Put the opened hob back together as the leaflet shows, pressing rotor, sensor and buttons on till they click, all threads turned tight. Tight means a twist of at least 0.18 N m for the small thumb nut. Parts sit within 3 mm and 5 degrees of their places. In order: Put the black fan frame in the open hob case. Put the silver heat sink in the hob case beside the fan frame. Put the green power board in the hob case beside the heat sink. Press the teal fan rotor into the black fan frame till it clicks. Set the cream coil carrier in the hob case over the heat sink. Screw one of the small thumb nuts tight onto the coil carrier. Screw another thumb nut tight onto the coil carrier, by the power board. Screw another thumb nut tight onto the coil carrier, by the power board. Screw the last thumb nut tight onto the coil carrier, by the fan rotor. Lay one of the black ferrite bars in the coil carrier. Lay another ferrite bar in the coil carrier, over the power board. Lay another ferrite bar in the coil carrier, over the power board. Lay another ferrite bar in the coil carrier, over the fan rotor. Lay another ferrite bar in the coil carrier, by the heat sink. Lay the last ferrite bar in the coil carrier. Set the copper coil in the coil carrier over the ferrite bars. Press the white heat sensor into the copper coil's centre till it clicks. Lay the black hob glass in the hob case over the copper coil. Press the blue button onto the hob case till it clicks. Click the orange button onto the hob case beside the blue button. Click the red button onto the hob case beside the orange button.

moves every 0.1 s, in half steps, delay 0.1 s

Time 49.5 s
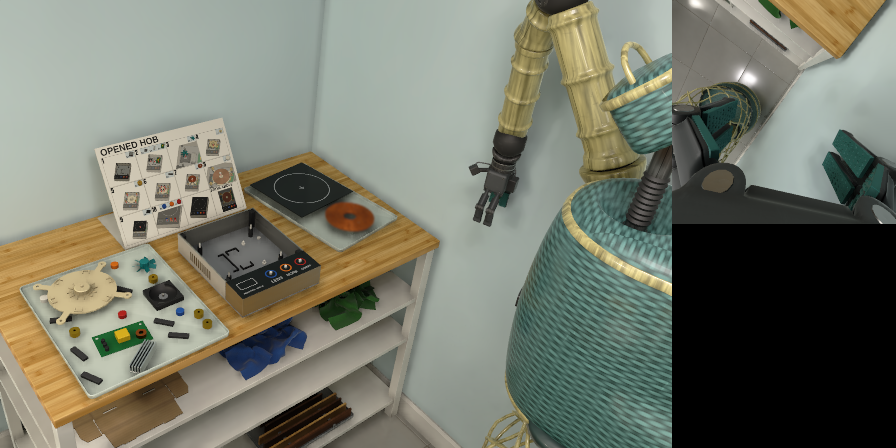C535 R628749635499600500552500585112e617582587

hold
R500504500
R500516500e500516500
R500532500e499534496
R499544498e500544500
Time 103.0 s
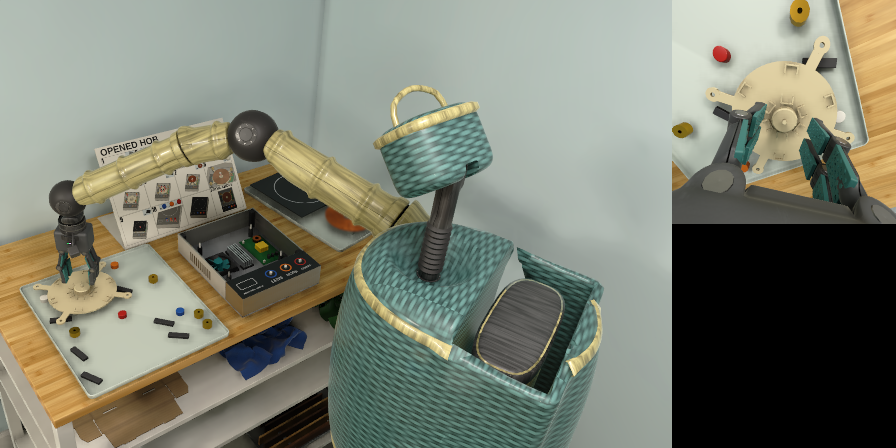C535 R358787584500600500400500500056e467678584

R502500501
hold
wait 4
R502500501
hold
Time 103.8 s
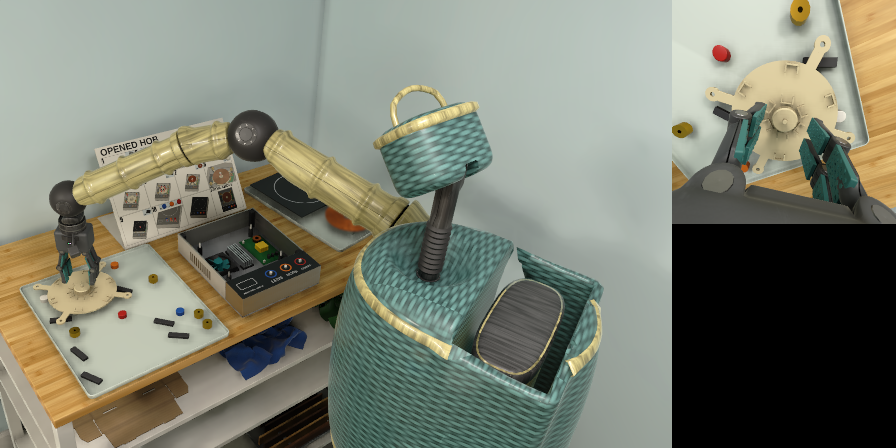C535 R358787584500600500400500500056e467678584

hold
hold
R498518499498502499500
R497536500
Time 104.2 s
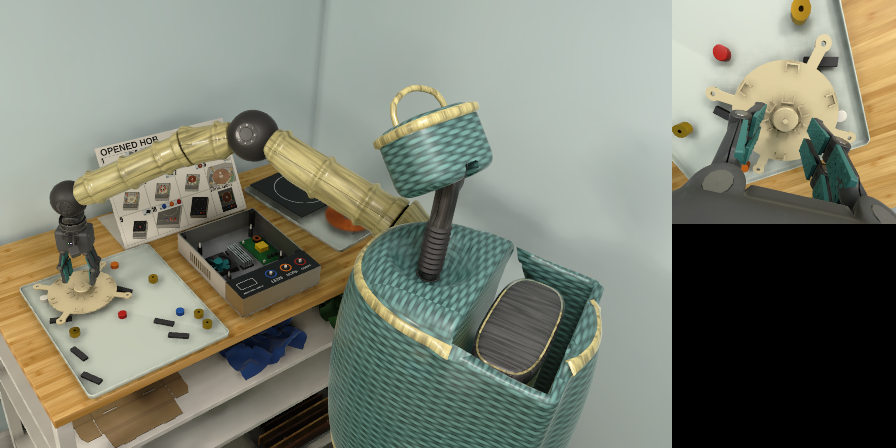C535 R358787584500600500400500500056e467678584

R497544500
R499534502
R501518498
R501506498
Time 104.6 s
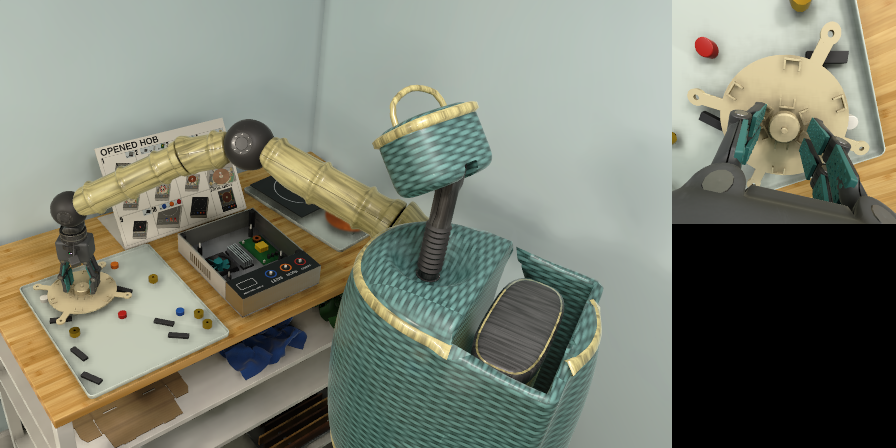C535 R358795584501600499400501501056e465684584

hold
R500500500500500500478
hold
hold
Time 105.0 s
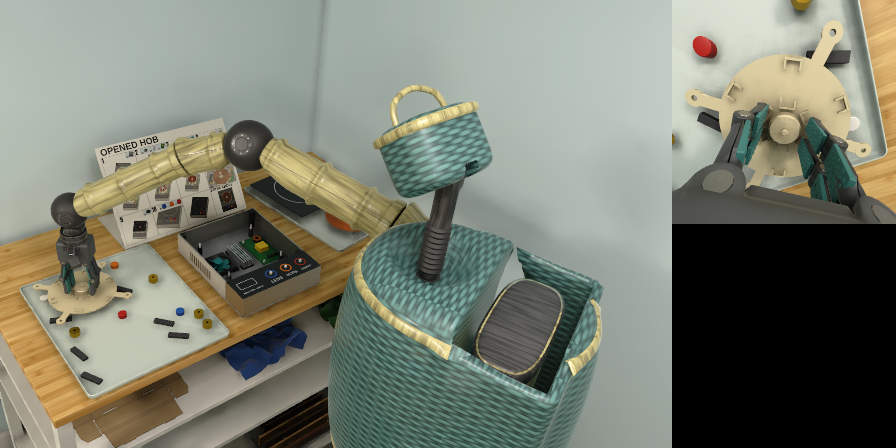C535 R358796584501600500400501501051e465685584

hold
hold
R501498498500500500495
hold
hold
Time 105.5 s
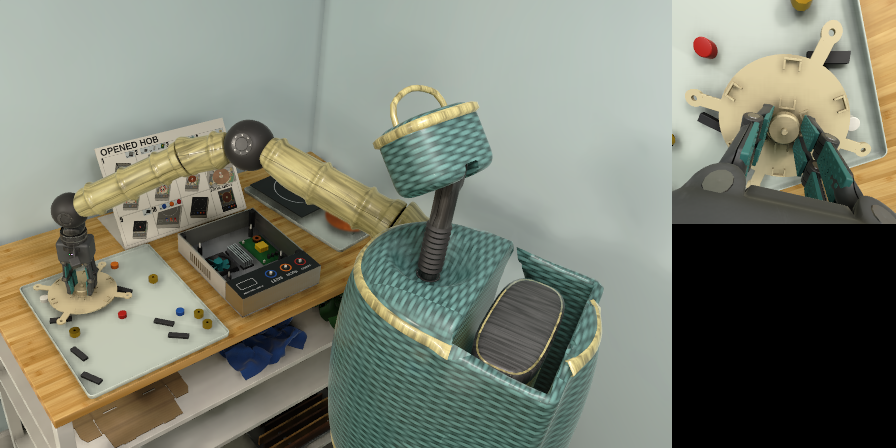C535 R358796584501600499400501501038e465685584

hold
R502478501
R507454504
R533434517
R562430532
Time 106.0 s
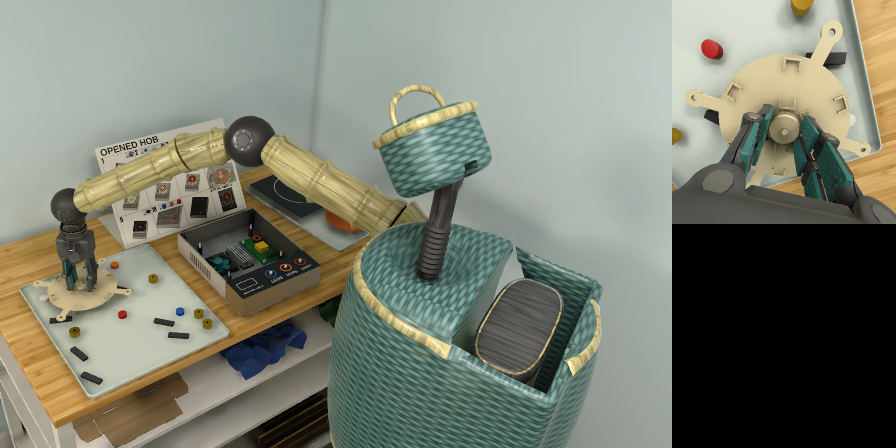C535 R358793584500600500400500501038e466681584

R592448546e569414558
R610472556e578424566
R616488558e580432563
R617492557e580440557
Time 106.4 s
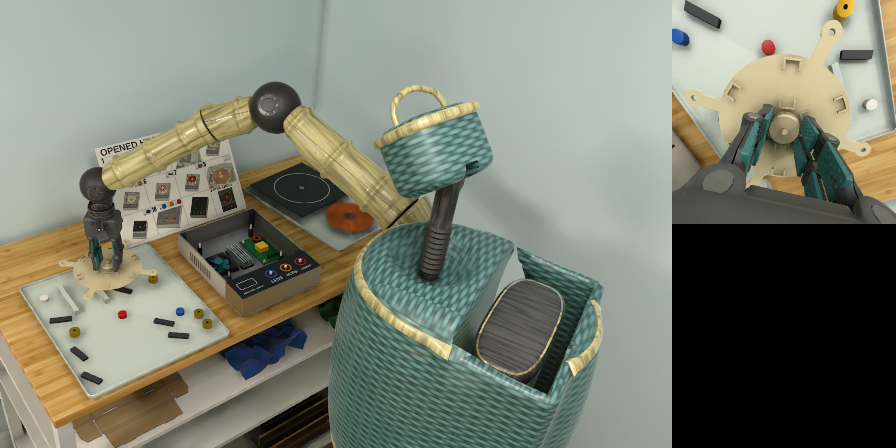C535 R377781594500600500400500501038e480663595

R618494558e581446556
R617494560e584452553
R617494560e585456548
R617496560e586460547
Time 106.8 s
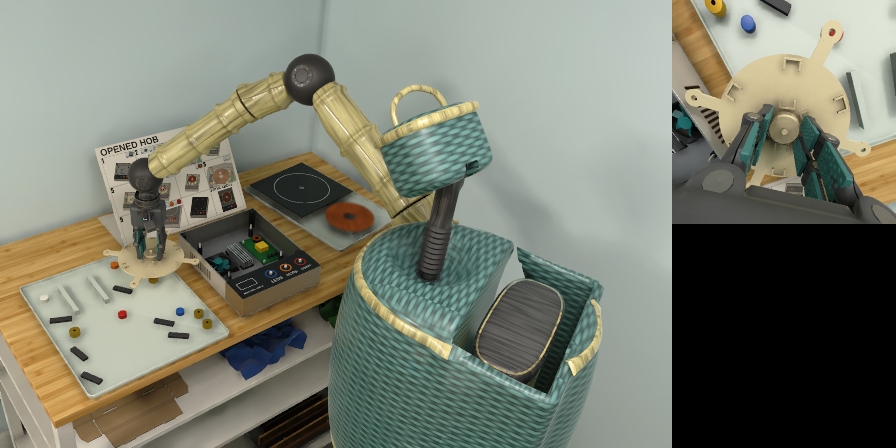C535 R402780607499600500400499501038e498650608

R617494557e589462544
R618494558500502500500e591466541
R617494560e593472539
R614496557e590478536
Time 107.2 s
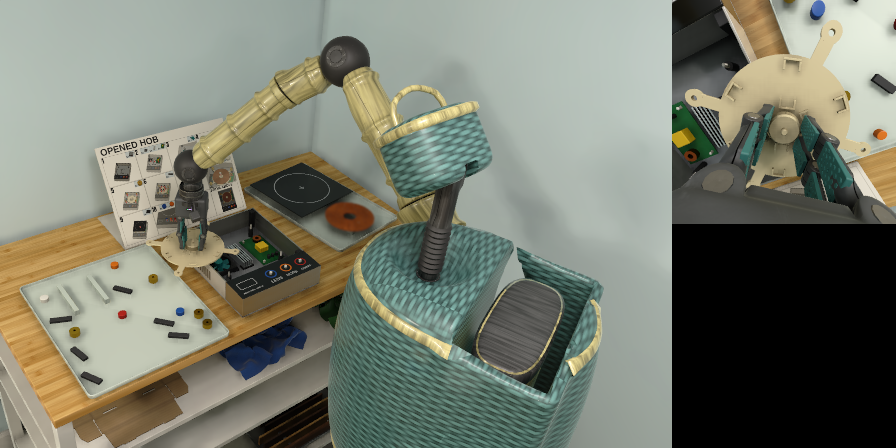C535 R428779620499600500400499501038e518642617

R607502554e585484533
R593508548
R567516533
R537524518
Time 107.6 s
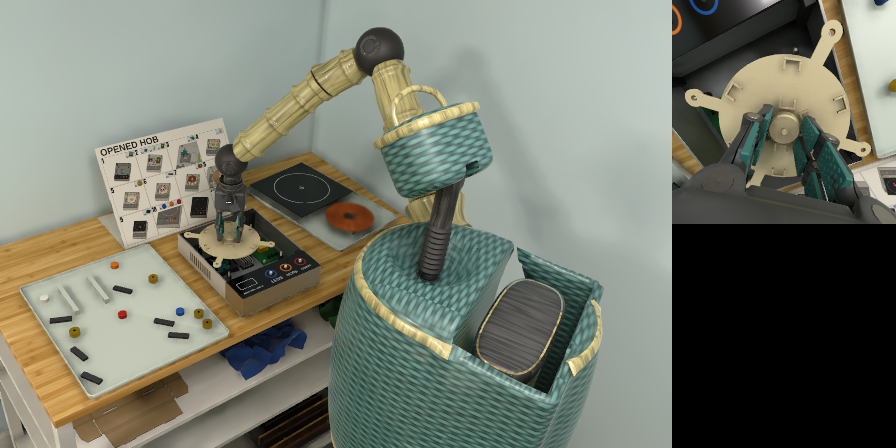C535 R448779630499600500400499502038e537638625

R512524508
R504518501
R501508498
hold
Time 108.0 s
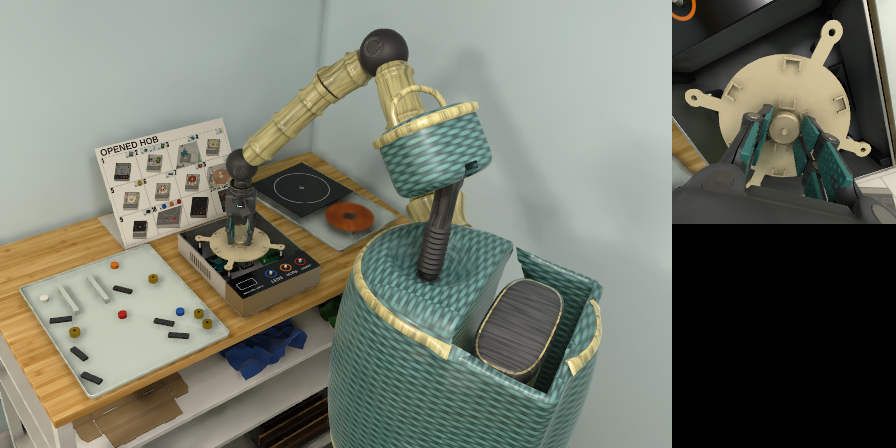C535 R455784634500600500400500501038e538640626

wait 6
R500498497
hold
hold
hold
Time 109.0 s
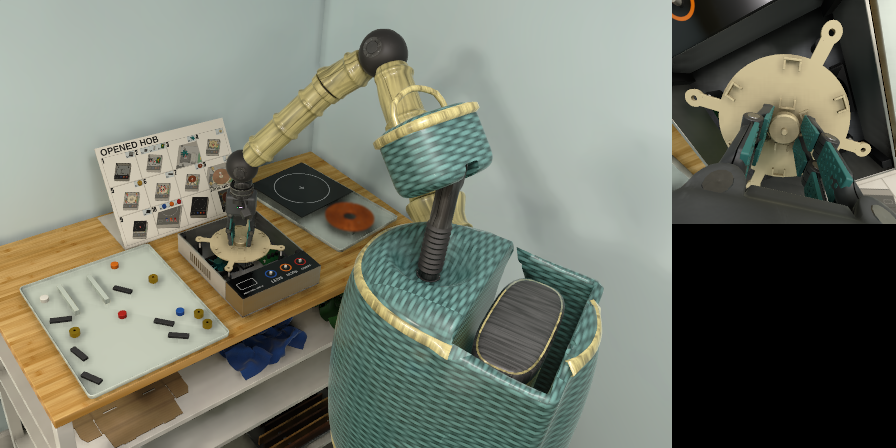C535 R455784634500600500400500502038e538640626

R500510500501498498500
R500522503
R499524502
R500518500
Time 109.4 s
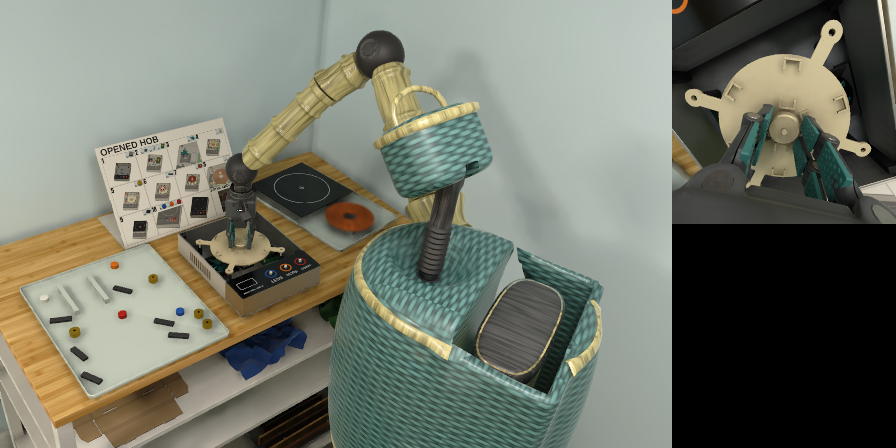C535 R455788634500600500400500501038e536641627

R501516498
R500514497
R498508499
hold
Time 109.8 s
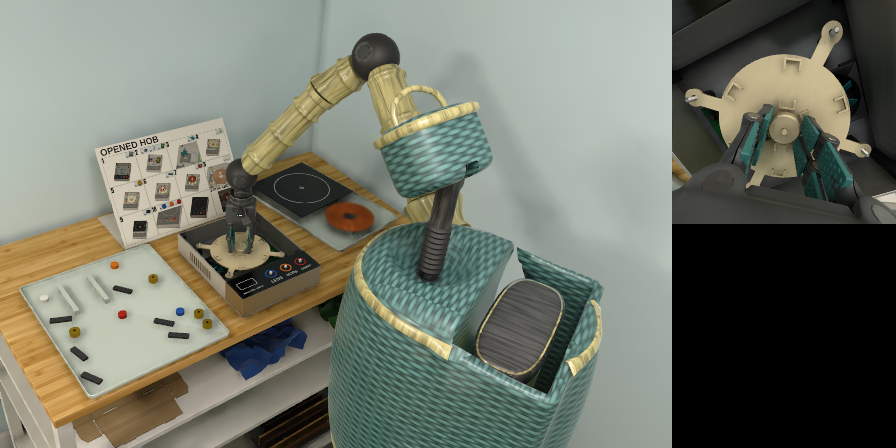C535 R455791634500600500400500501038e534643627

hold
R500500500500500500513
hold
hold
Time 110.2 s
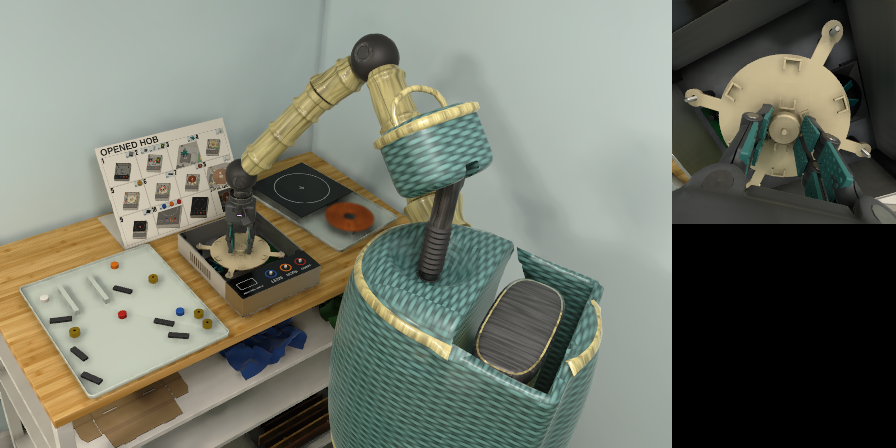C535 R455791634501600500400501501046e533643627

hold
hold
hold
R498480499
R494460495500496500500
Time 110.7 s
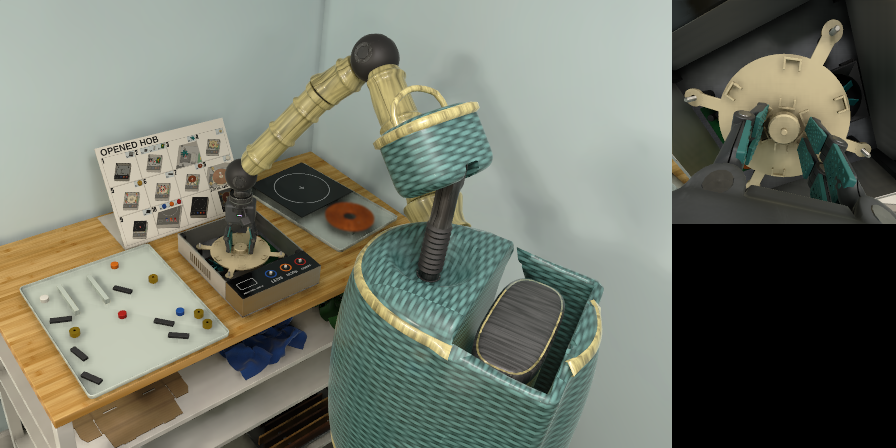C535 R455791634501600500400501501051e533643627

R473452482500482500500
R448458469500468500489
R418474457500452500500
R401492447500438500500
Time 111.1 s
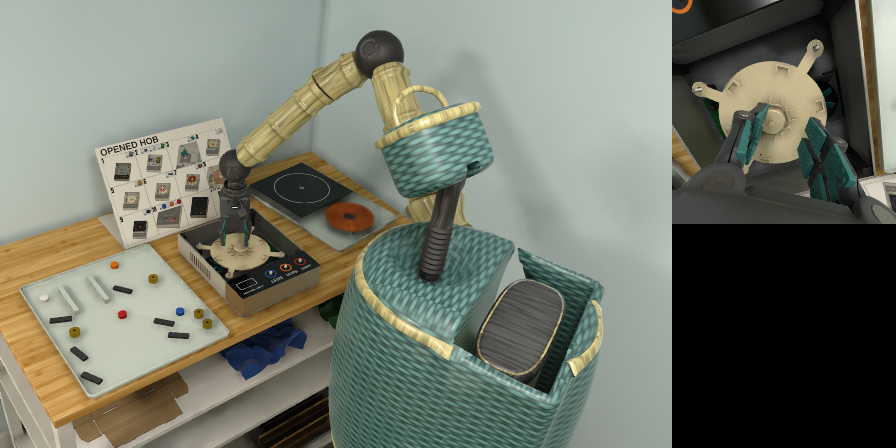C535 R452783632500600500400500492051e535641626

R393502444500434500500
R392502442499434502500
R394500442499434502500
R394500442499434502500
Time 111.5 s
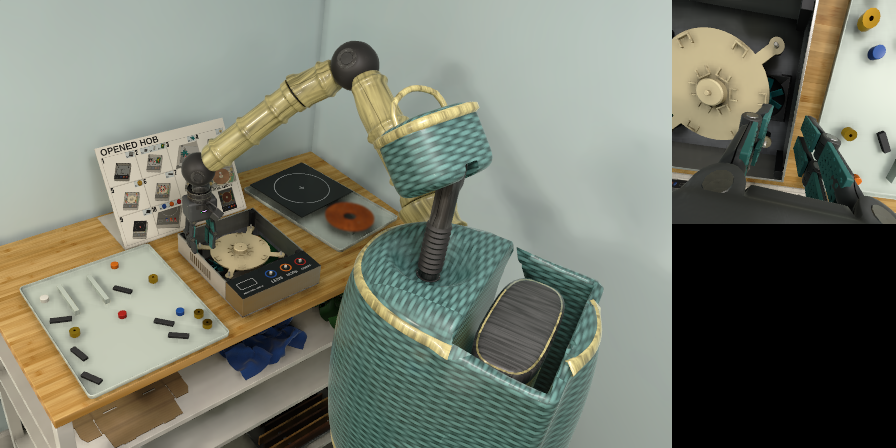C535 R427781619501600500418501443040e520649624

R396504443499436502500e432554487
R403512447500440503500e434556486
R430532462500456503500
R460548476499474502500
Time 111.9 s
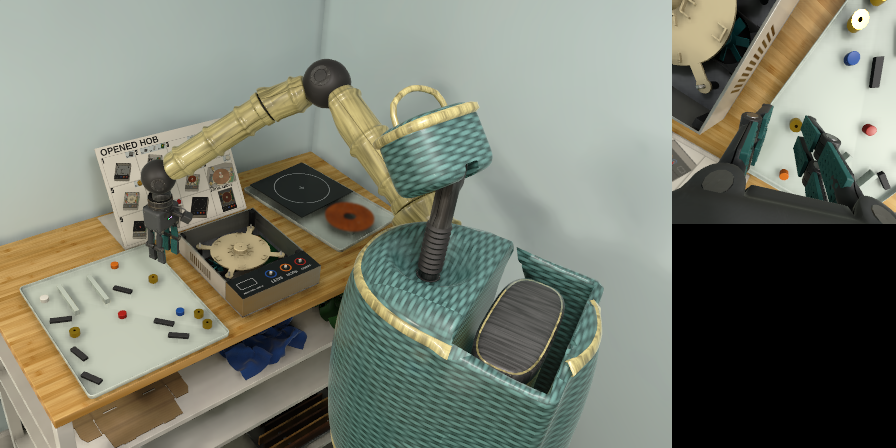C535 R407782608501600500450501414040e505661621

R484546491
R496534499500498503500
R500516500
R501504498
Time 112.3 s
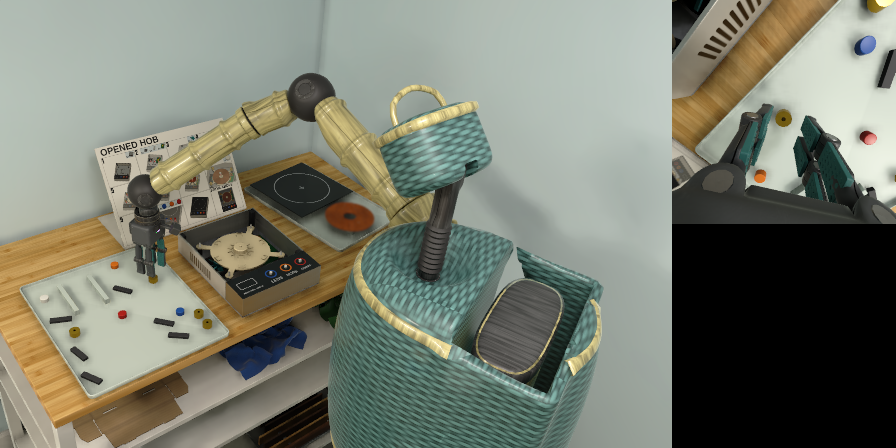C535 R399792604500600500465500406040e498668620

hold
hold
hold
hold
R503518500
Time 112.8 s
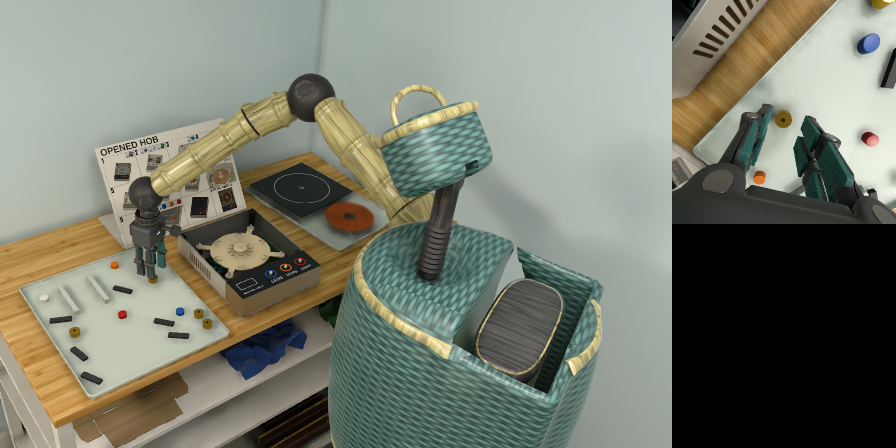C535 R399792604500600500465500406040e498668620

R504536501
R504542501
R503536500
R501518498
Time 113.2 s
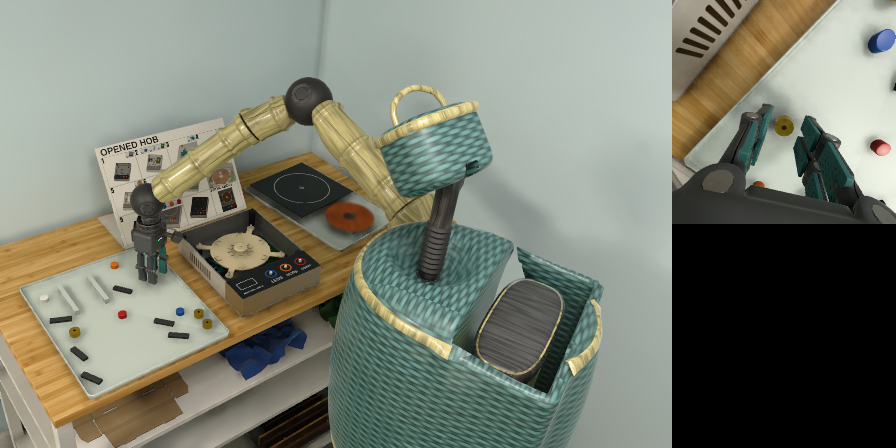C535 R399797604500600500465500406040e496671620

R498504499
hold
R501500498500500500478
hold
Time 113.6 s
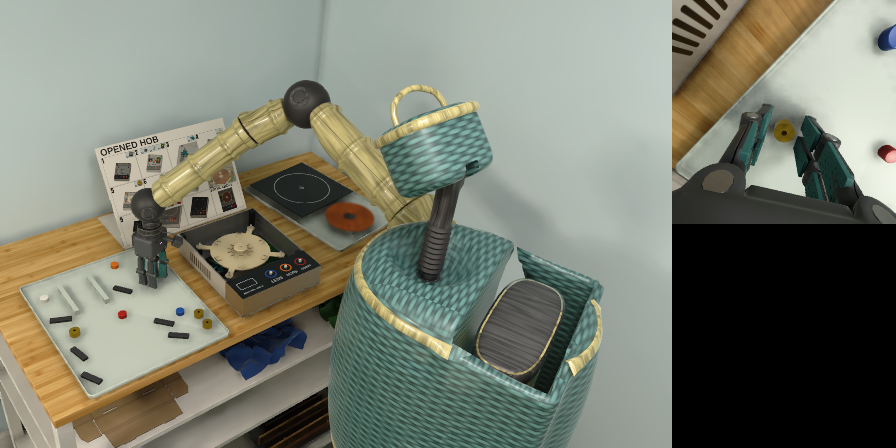C535 R399801604500600500465500406040e496673620

hold
hold
hold
hold
R498500499500500500493
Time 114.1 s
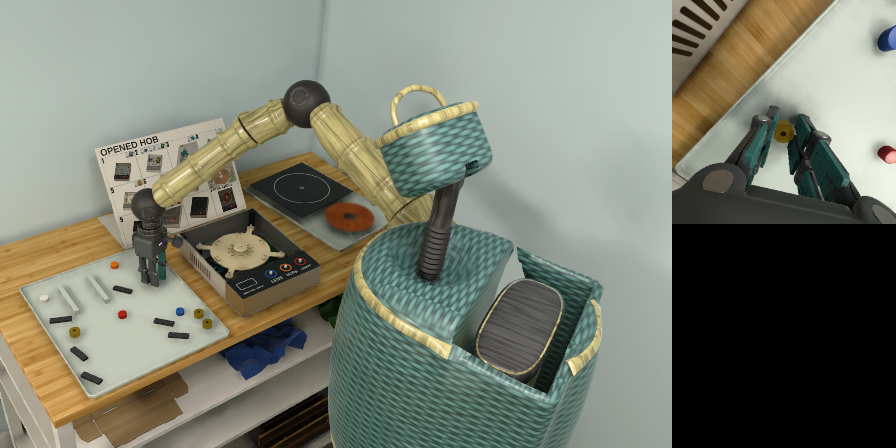C535 R400801604500600500465500406023e496673620

R498500499500500500504
hold
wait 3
R505482504
R509462511
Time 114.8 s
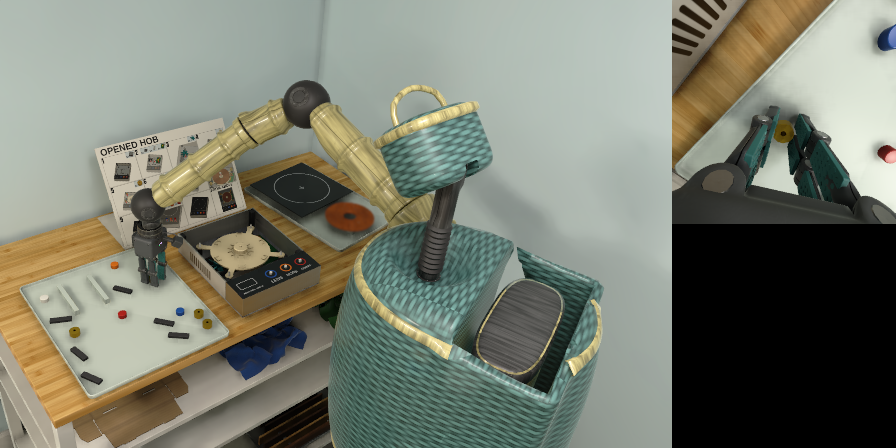C535 R399801604500600500465500406023e496673620

R527446530500494500500
R545442552500490500500e563472537
R560442569498488499500e579474549
R566444577498486499500e585476548
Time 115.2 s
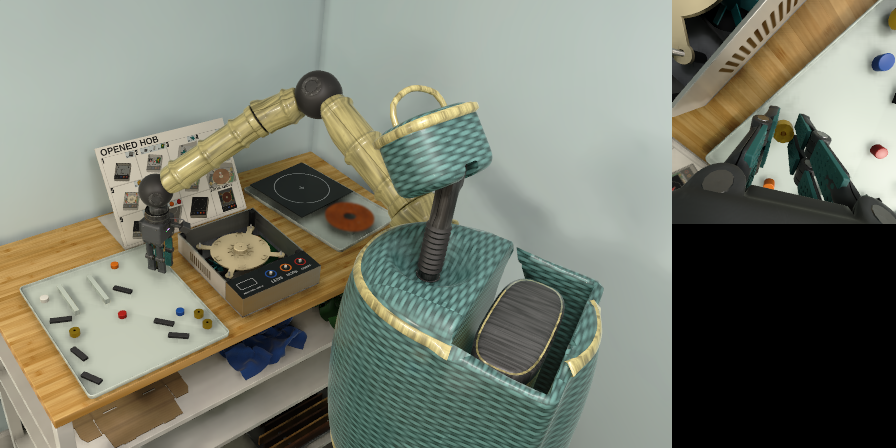C535 R405791610499600501469500405023e505667624

R566448577500486500500e586478544
R566458574501486498500e583484538
R557476566501486498500
R544500553501490498500
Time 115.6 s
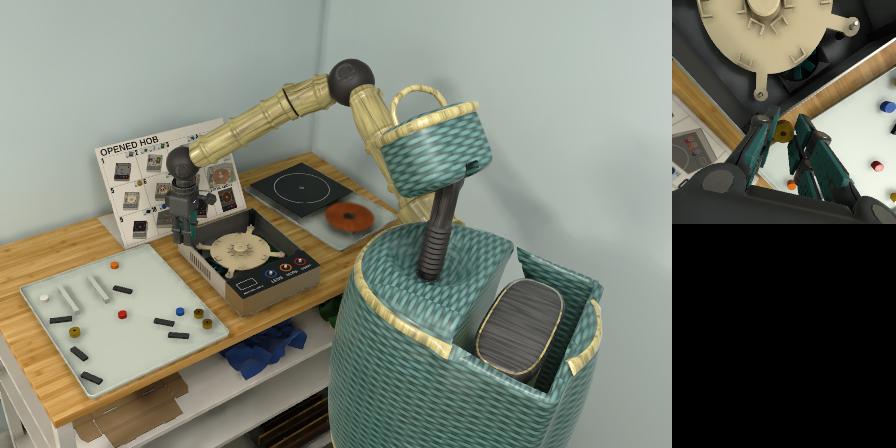C535 R420780627499600500479500402023e524662634

R527522530501494498500
R509528511
R500524500
R500516500
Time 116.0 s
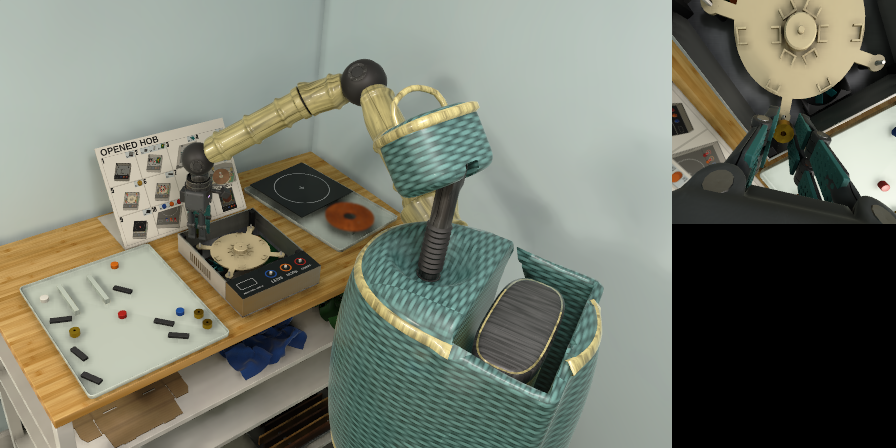C535 R426782635500600500485500401023e530664638

R501508498
hold
R498500499
hold
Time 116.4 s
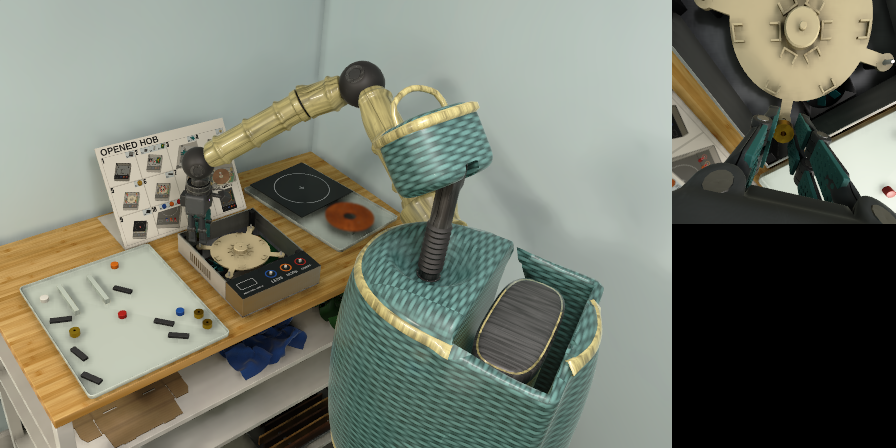C535 R426785635500600501485501401023e529665638

hold
hold
hold
R501510498
R503522497
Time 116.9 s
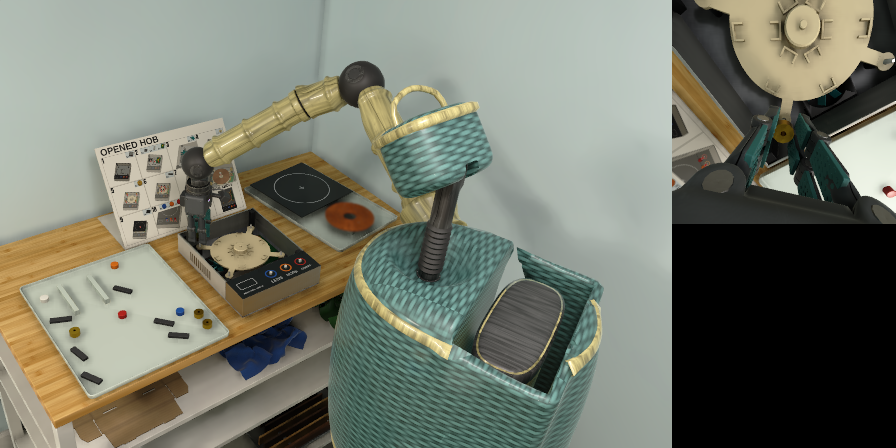C535 R426785635500600501485501401023e529665638

R501526498
R500520500
R501512498499500502500
R500502497
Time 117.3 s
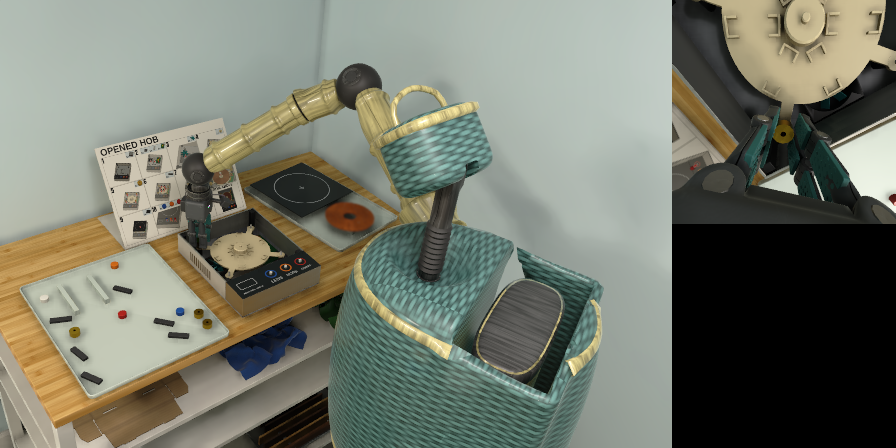C535 R426790635500600501485501401023e527667638

hold
hold
R501502498498524499504
R501502498498550499500e491492492
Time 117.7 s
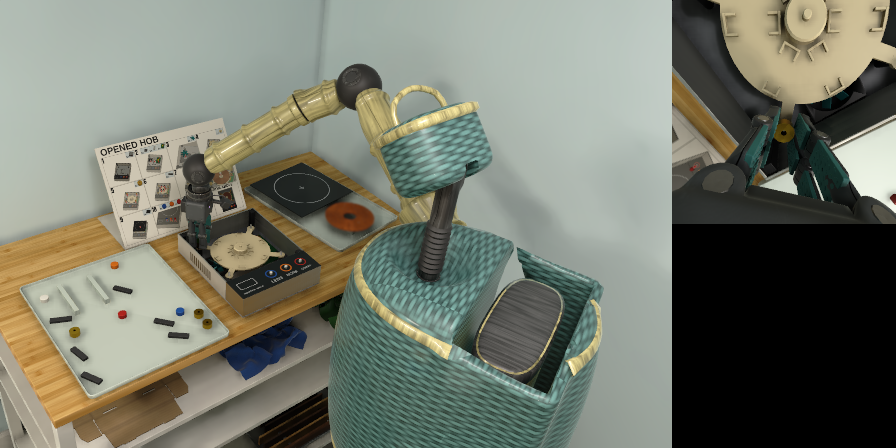C535 R426790635499600501484500401022e527667639

R501502498500578497500
R501502498500598497500
R501502498500608500500
R501502498501612498500e472466465
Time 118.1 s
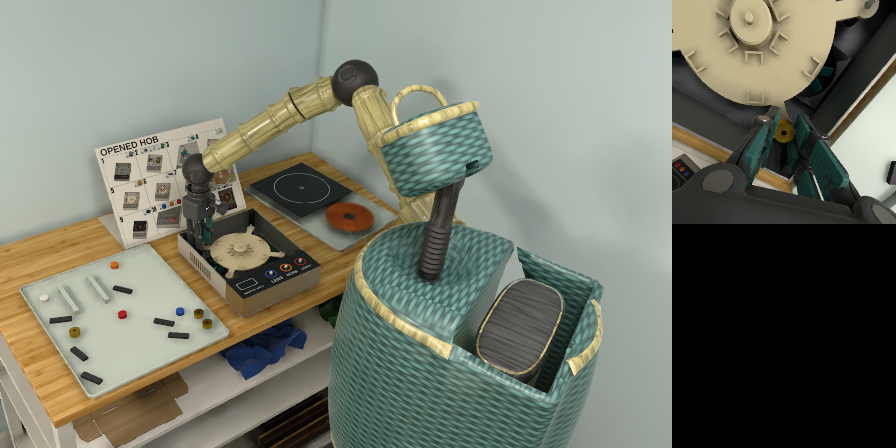C535 R426790635500600500435500424022e524662635

R501502498500614497500
R501502498498614499500
R503502500501614498500
R503502500501614498500
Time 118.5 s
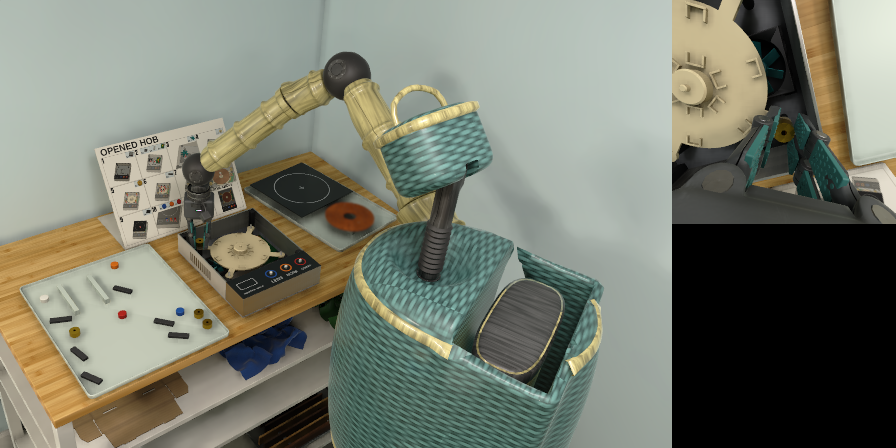C535 R426791635499600499400499499022e517655627

R503500500501614498500
R503500500503612497500
R503500500501614496500
R503500500500614497500
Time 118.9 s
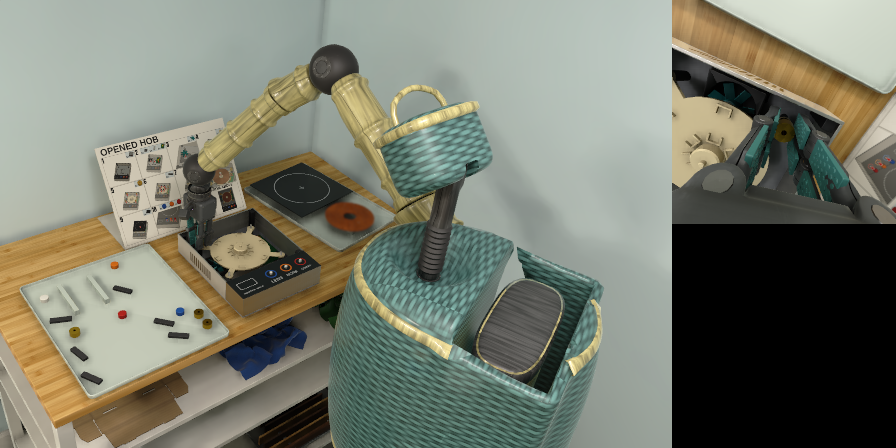C535 R426791635499600500434499575022e508647614

R503500500501614498500
R503500500501614498500
R502500501500612497500
R502500501500614497500
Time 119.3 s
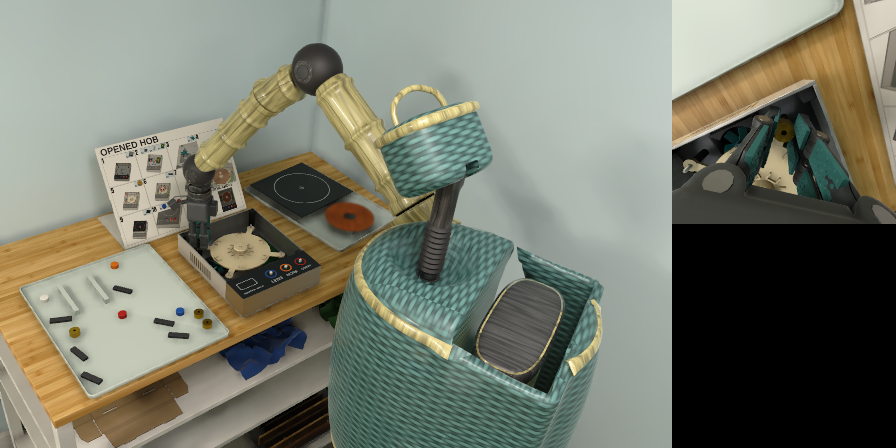C535 R426791635499600500514500599022e498643601

R502500501501614498500
R502500501503614497500
R502500501503614497500
R502498501501614498500
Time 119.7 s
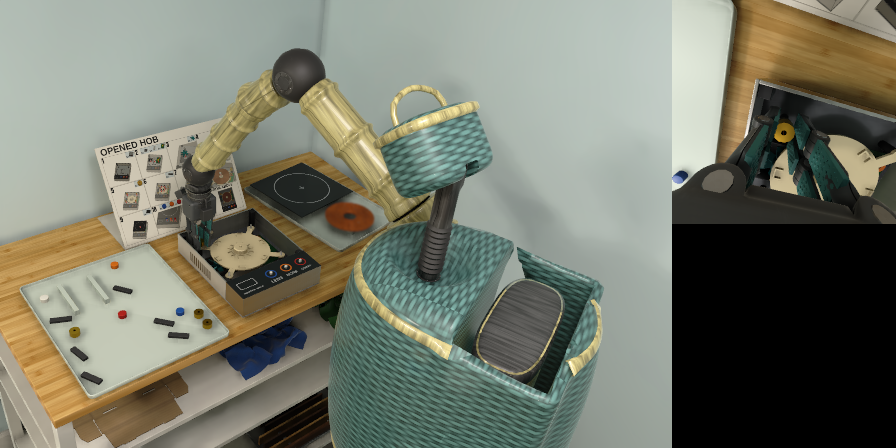C535 R426791635499600499584501554021e489643587

R503498503501614498500
R502498501501612498500
R503498500501612498500
R503498500501614498500
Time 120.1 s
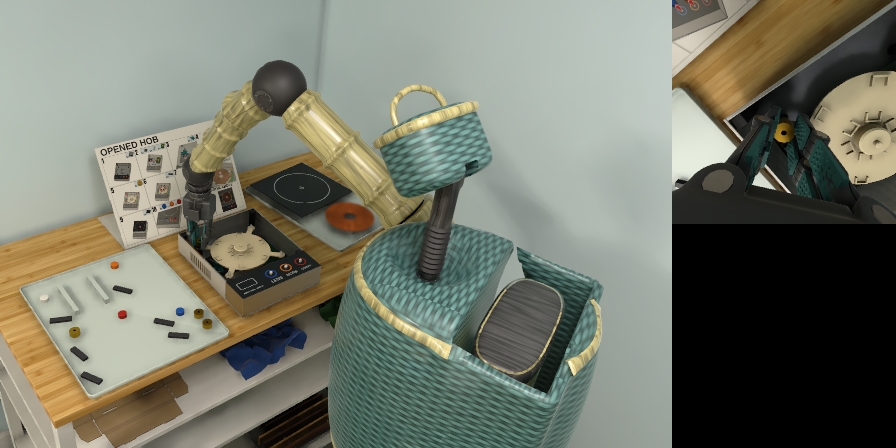C535 R426791635499600499596501471021e479645574

R503498500501614498500
R501498498501612498500
R501498498501614498500
R501498498501612498500
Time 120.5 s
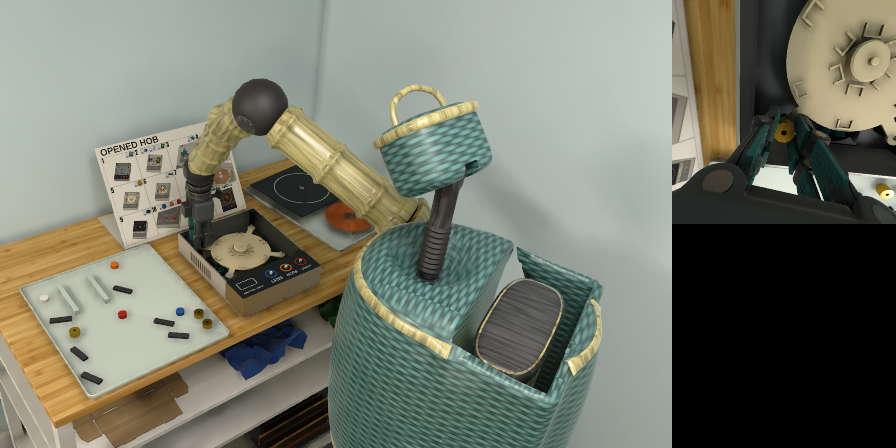C535 R426791635499600500539500408021e471651560

R500498500501602498500e480522468
R500498500501592498500e492510488
R500498500500582500500e498502496
R501498498500570500500e508492512
